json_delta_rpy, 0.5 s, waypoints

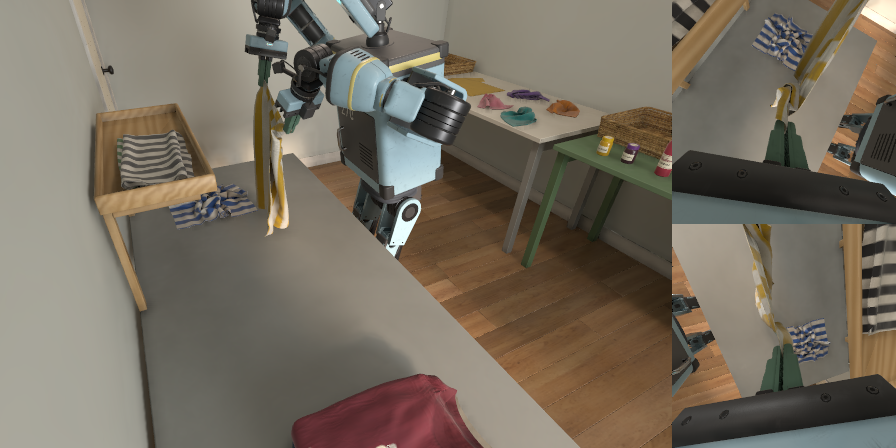R 377 -41 1298, 22 4 -97, 98 0 22, 2. L 379 175 1231, 17 -48 -86, -95 -31 -1, 2. Base. Camera 715 1145 1611, -36 -75 -56, -90 44 0

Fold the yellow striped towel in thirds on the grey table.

{"right": {"position": {"x": -1.5, "y": 13.1, "z": 26.1}, "rotation": {"roll": -7.8, "pitch": -3.0, "yaw": -1.7}, "grip": 0.00}, "left": {"position": {"x": -3.9, "y": -19.9, "z": -33.2}, "rotation": {"roll": -9.8, "pitch": -4.5, "yaw": -9.6}, "grip": 0.00}, "base": {"forward": 0.1, "left": 0.0, "turn_left": 0.0}}
